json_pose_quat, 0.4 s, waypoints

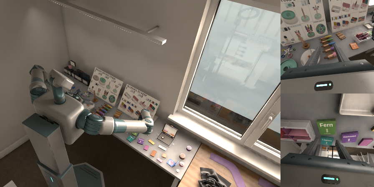R 504 -324 30, -56 14 -82, -23 -97 0, 74. L 530 188 186, 68 -36 -64, -38 -92 11, 60. Base. Camera -531 -797 1560, 69 30 -65, 47 -88 9
{"right": {"position": [0.504, -0.324, 0.030], "rotation": [0.036, -0.946, 0.112, 0.301], "gripper": 0.074}, "left": {"position": [0.530, 0.188, 0.186], "rotation": [0.132, 0.893, -0.152, 0.402], "gripper": 0.060}, "base": [0.000, 0.000, 0.000]}

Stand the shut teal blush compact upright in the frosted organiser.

{"right": {"position": [0.503, -0.324, 0.019], "rotation": [0.035, -0.948, 0.109, 0.297]}}
